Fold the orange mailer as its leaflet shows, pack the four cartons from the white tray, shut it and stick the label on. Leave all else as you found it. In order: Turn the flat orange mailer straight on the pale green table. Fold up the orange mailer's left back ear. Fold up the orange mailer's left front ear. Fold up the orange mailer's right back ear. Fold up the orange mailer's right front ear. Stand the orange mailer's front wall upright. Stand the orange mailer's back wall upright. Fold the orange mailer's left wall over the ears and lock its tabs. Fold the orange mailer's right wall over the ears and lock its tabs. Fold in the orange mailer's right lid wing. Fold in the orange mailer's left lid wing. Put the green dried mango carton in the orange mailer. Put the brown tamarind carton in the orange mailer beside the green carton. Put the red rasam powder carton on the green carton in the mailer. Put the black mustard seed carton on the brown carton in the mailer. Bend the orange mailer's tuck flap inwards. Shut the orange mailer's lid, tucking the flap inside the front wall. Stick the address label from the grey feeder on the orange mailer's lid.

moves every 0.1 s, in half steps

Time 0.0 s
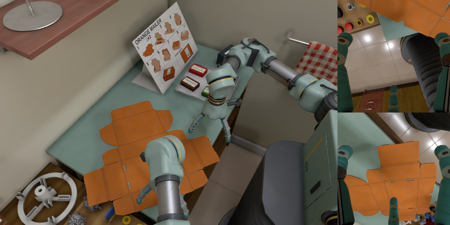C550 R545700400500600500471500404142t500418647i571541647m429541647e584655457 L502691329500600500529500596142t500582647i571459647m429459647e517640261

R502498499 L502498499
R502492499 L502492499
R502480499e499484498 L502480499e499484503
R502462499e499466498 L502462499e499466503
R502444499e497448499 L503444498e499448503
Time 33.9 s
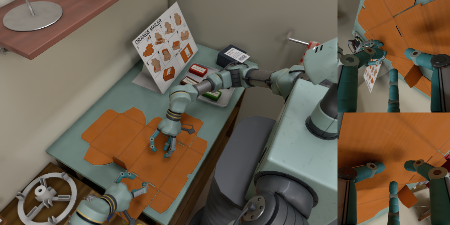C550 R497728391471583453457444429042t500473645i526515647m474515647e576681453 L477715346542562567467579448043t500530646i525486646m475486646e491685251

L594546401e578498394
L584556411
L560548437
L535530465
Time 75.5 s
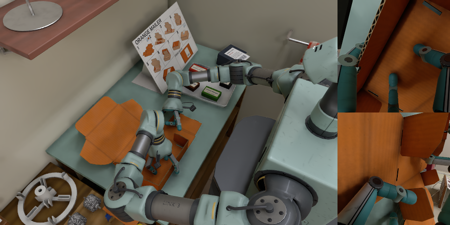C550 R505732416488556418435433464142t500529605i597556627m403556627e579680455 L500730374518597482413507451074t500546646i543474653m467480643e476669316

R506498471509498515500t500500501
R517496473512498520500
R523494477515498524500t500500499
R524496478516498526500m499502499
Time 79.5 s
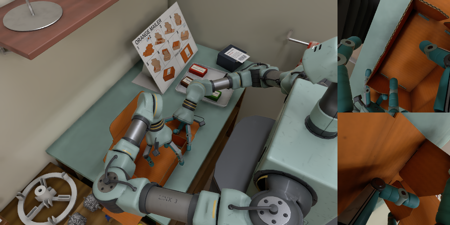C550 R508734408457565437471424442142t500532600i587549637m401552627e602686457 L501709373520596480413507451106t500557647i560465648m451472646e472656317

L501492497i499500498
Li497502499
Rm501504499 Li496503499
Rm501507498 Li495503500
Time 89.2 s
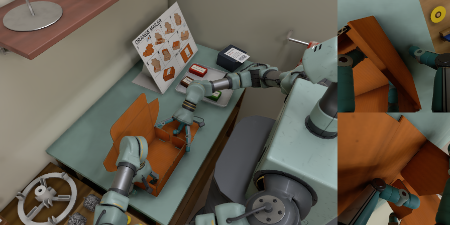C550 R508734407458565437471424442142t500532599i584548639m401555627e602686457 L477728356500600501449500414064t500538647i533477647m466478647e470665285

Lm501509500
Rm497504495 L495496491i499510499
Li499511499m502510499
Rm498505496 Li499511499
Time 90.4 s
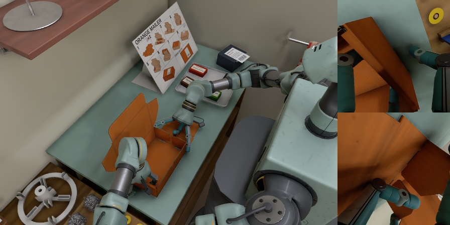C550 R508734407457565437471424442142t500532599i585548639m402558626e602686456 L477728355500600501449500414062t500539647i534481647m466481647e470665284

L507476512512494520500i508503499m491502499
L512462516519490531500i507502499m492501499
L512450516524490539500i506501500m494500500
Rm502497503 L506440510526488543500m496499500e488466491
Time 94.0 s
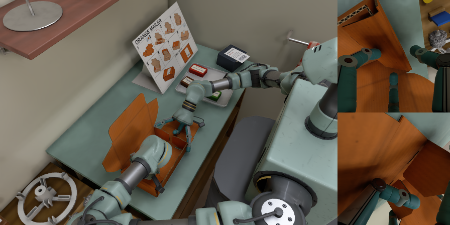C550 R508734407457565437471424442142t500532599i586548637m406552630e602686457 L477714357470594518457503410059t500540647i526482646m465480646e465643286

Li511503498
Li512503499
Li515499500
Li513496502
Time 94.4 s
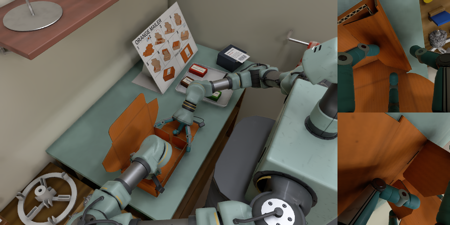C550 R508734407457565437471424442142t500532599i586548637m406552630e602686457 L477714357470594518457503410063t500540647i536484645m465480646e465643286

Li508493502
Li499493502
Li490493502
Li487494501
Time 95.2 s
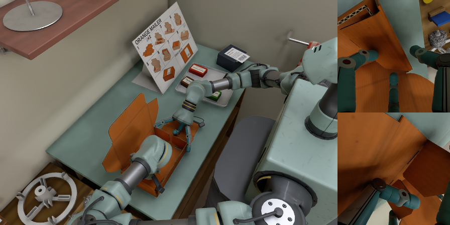C550 R508734407457565437471424442142t500532599i586548638m406552630e602686457 L477714357470594518457503410060t500540647i525478647m465480646e465643286

Li506509498
L501502502500502496500i513505499
L504506502498506482500i515504500
L506512506499510468500i518500502
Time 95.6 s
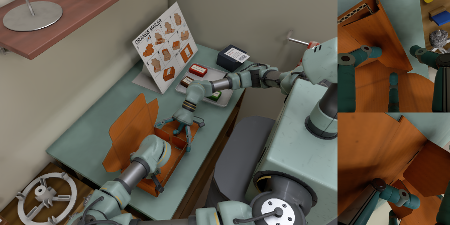C550 R508734407457565437471424442142t500532599i586548638m406552631e602686457 L477714358472594518456504410060t500540647i531486644m465480646e465644285

L510516508499514456500i516496502
L509518511499514452500i511491502
L510518513500516451500i503488502
L508518514497514457500i494491502
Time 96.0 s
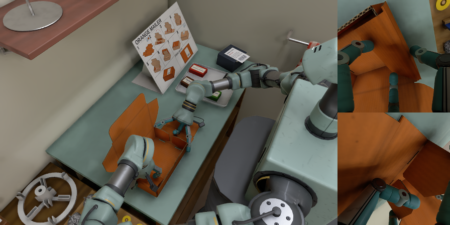C550 R508734407457565437471424442142t500532599i586548638m406552631e602686457 L479717359496598517452514413070t500540647i545478647m465480646e466647281

L508524514493510474500i489495501
R505512501 L508532514486504492500t500499499i491498500e498508543
R503512498 L508546509480502505500t500498499i494499500e498504562
R500512493497498499500 L506548506477500512500t500496499
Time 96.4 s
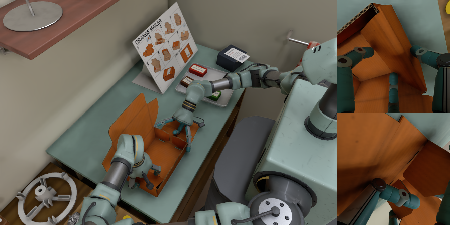C550 R508734407457565437471424442142t500532599i586548637m406552631e602686457 L480722360507599512450514414067t500541646i535472648m466480646e466649286

R498512489 L502536503m501501500
R496512486 L501520502t500495500m501502501
R494514483m499505498 Lt500494500
R493514481497496499500m501507498
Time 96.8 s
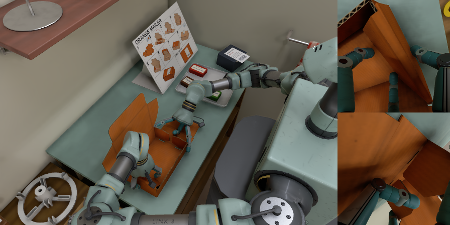C550 R508734407457565437470424441142t500532600i587548637m405552630e601686456 L481726361503600504450505414066t500541647i534472648m466480647e466649291

Rm502508499
Rm503507499
R495514484496498500500m503507499 Lt500498499m499499499
Rm503505500 Lt500497499m498498498
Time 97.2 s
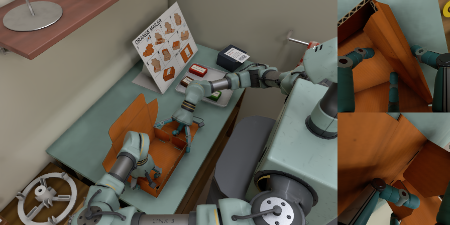C550 R508734407458566437470425441142t500532599i587547637m404558627e600686456 L481726361503600504450505414066t500541647i534472648m466481647e466649292

Lt500495498
Lt500492498m498499498
Lt500490498
Ri493500504m499493502 Lt500488499m499502501
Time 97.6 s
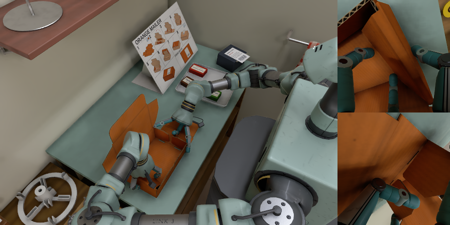C550 R507734406458566437470425441142t500532599i587547637m403560626e600686456 L480727360503600504450505414068t500541646i534472648m465479645e466649292

Ri489501506m498491502 Lt500486499m500503503
Ri488503506m498491502 Lt500485499m504506502
Ri486504506m501492503 Lm504506502
R496514486i483503507m502499502 Lm505506501
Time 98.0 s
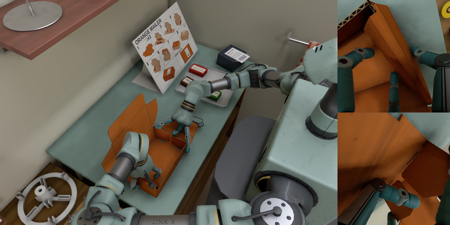C550 R508734406459566436472425440142t500532600i584549639m402549629e600686456 L480726360502600504450504414064t500539648i534472648m466482648e466649291

Ri482501507m502504500 Lt500487496m504503500
hold
hold
Ri505496499m503509499
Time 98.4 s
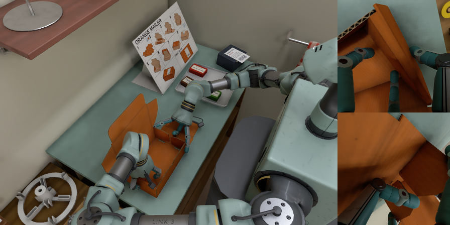C550 R508734406459565436472425441142t500532600i579549641m402552628e600686456 L480727360502600504450504413062t500538647i534472648m469484648e466649291

Ri507494498
Ri509493497m503508499
Ri504495499m506506501
Ri497499502m505505501
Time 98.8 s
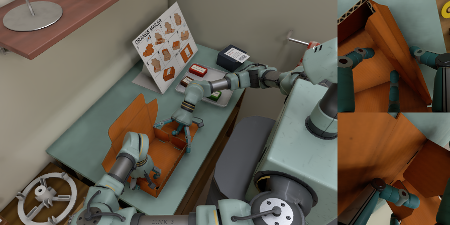C550 R507734406458566437469425442142t500532600i589543637m403559626e600686456 L480727360502600504450504413062t500538647i534472648m469484648e466649291

Ri489504504m505503501
hold
Ri491506503m499495501
Ri490506504m495494499
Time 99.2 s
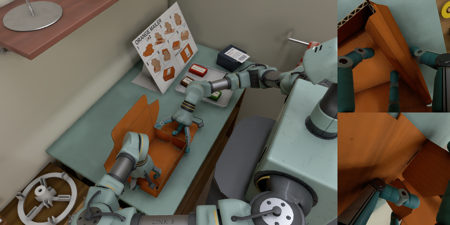C550 R507734406458565437471425441142t500532600i586545638m405556629e600687456 L480727360502600504450504413062t500538647i534472648m469484648e466649291

Ri490506504m494493499
Ri490506504m496495499
Ri488506505m499500500
Ri487505505m502504500 L505502504500500500500t500501500m498498499
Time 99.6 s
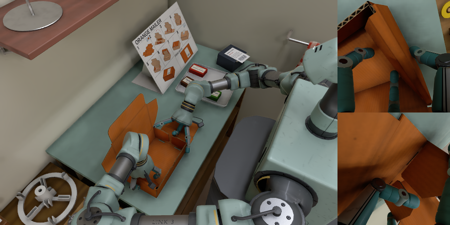C550 R507734406459566437472425440142t500532600i584549639m399551627e600686456 L480727360502600504450504413062t500538647i534472648m469484648e466649291

L502510499495500503500t500501500m500499500
L496516490491500505500i501499500m499499500
Ri504498498m506507502 L486516473t500500499i503498500m498500501
Ri508497496m507506502 L480510463t500501500i504498500m497499500
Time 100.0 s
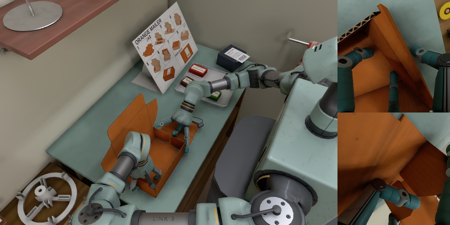C550 R507734406459565436471424441142t500533599i584548639m401555627e600687456 L479729359500600500450500414066t500541646i535471648m468482648e466649293

Ri508496495m507507501 L479500461t500504500i506498500m493497500
Ri505499496m505507500 L484492470t500503500i503503499m491496499
Ri499501500m506505502 Li501506499m492497499
Rm502503500 Li500506499m494498498
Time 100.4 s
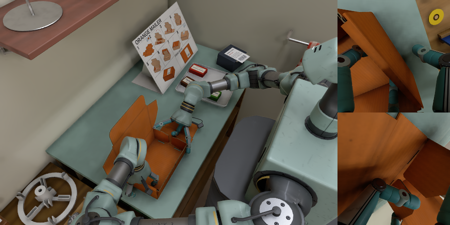C550 R507734405459566437470425441142t500533599i590546635m406559628e600687456 L477728354500600500450500414075t500544646i539474647m460476647e466649288

L500496496i500504499
Li500504499m499500499
Lm502501500
Li500504500m503502501
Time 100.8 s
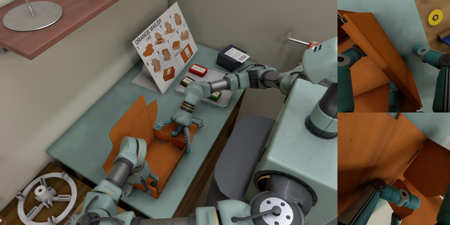C550 R507734405459565437470425441142t500533599i590547635m406559628e600687456 L477728354500600500450500413075t500544646i539476646m459476646e466648288

Li500504500m503502501
hold
L500500496i499504500
Lm501500500
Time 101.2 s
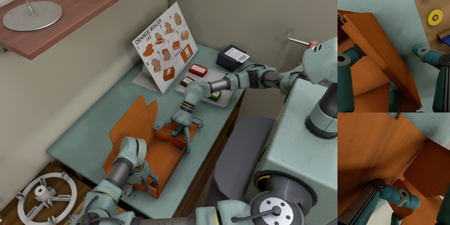C550 R507734405459565437470425442142t500533599i590547635m406559628e600687456 L477728354500600500450500413073t500544646i539478647m461478647e466648288

hold
hold
hold
L500498500502500499500t500495500i495503500m504503500
L500498500505500497500
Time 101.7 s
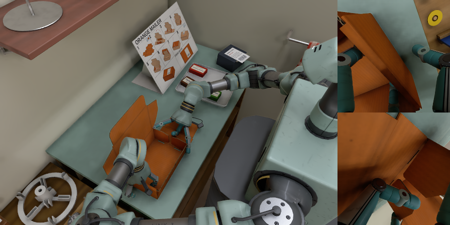C550 R507734405459565437470425442142t500533599i590547635m406559628e600687456 L477728354500600500450500413072t500543646i538478647m462478647e466648288

L500498500507500496500m504503500
L500498500509500495500t500495500i496503500m505502500
Lt500495500i496503500m505502500
Li495503500m505503500
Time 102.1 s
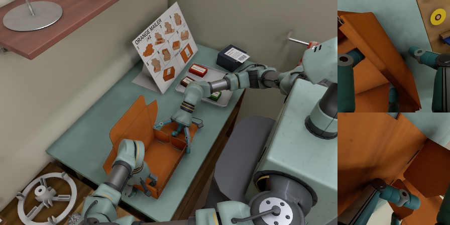C550 R507734405459565437470425441142t500533599i590547635m406559628e600687456 L477728354503600504450504413060t500537646i534480647m467481647e466649285

Lt500495500i495503500m505503500
Lt500496501i495503500m501501500
Lt500496500i495504499
Lt500495500i495504500
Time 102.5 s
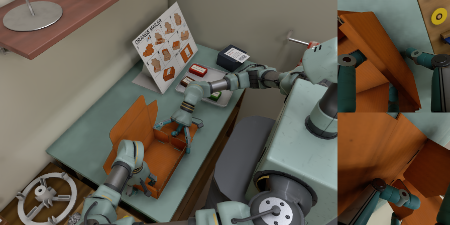C550 R507734405459565437470425442142t500533599i590547635m406559628e600687456 L477728354503600504450505413052t500532647i530482647m470482647e466650285

Lt500494500i495504500
Lt500495500
Lt500495500i494504499
Lt500495500i494505499
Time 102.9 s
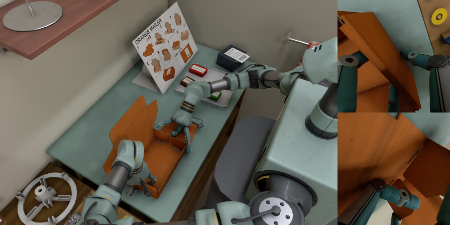C550 R507734405459565437470425442142t500533599i590547636m406559628e600687456 L477728354503600504450505413046t500525647i527483648m469482647e466650285

Lt500495500i494505499
Lt500495500i494505499
Lt500495500i494505499
Lt500495500i494506499
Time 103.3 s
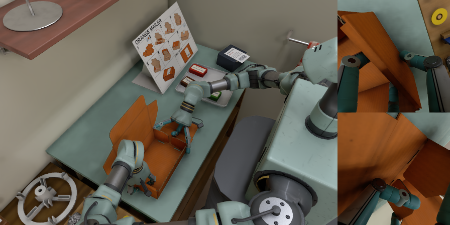C550 R507734405459565437470425442142t500533599i590547636m406559628e600687456 L477728354503600504450505413040t500519647i523484648m469482647e466650285

Lt500500499i494506499
hold
Li493507498
hold
Lt500501500i493507498
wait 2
Li494507498
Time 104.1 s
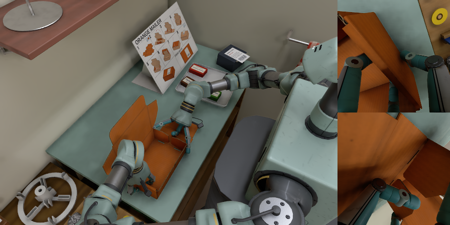C550 R507734405458565437470424442142t500533599i590547636m406559628e600687456 L477728355503600504450505413038t500521646i520485648m469482647e466650285

Li494507498
hold
Li493508498
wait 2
Li493508498
Li493508498
Li492509498
Li492509498
L498500497i491509497
Li491510497
Li491510497
Li491511497
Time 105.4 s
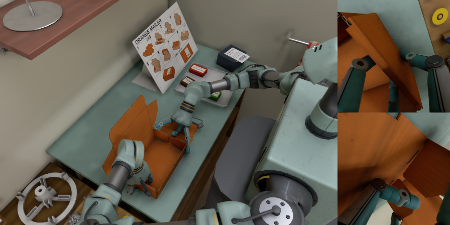C550 R507734405458565437470424442142t500533599i590547636m406559628e599687456 L477728355503600504450506413035t500522647i514486650m469482647e466650285

Li490511497
hold
Lt500495498i488513492m507504498
Lt500486494i478519484m518511493
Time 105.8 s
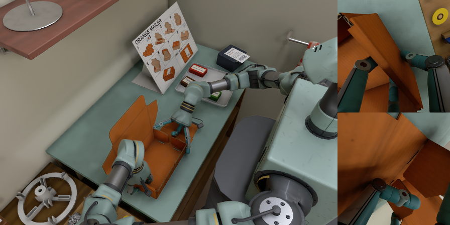C550 R507734405458565437470424442142t500533599i590547636m406559628e599687456 L477728355503600505450506413030t500521646i510488650m472484646e466649285

Lt500479489i470524474m527516487
Lt500478489i472524475m523514488
Lt500478489i478521480m515510492
Li483516486
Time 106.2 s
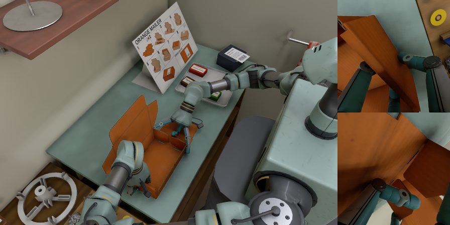C550 R506734405458565437470424442142t500533599i590547636m406559628e600687456 L477729354503600504450505413007t500515644i498496642m487495640e466650285

Li482515484
L503496505t500491495i491508492m506502497
L507498507t500500499i500500499m500500499
R503510493496496500500 L509498511t500501500i501499499m499499500
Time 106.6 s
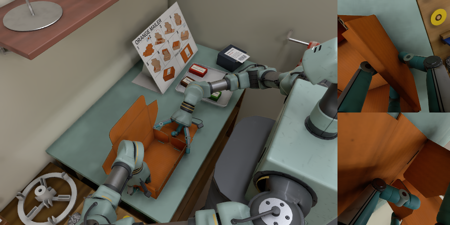C550 R506734405458565437470424442142t500533599i590547636m406559628e600687456 L477728354503600504450505413009t500518645i499496643m486495640e466650285

R499504491 L513500513500498500500t500502500i502498500m498499500
R495502489495494499500 L513500513t500502499i503498499m497498500
R492502486496496498500 Lt500503499i510496501m495496502
R492508486496496498500 Lt500503500i518493503m494495504
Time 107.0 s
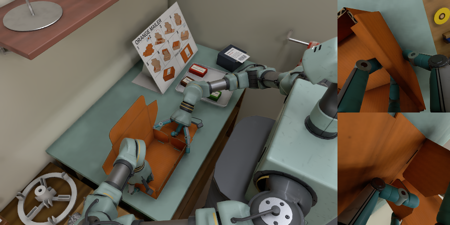C550 R506734405460565436470424442142t500531601i590546636m406559628e599687456 L478728356503600504451504413020t500526646i505493643m483492641e466650287

R493514488 Lt500502500i518494504m495495505
R495518489m496494500 Li513496503m498497504
Rm494493499 Lt500499500i507498502m499498503
Rm495493499 Lt500498500i504499501
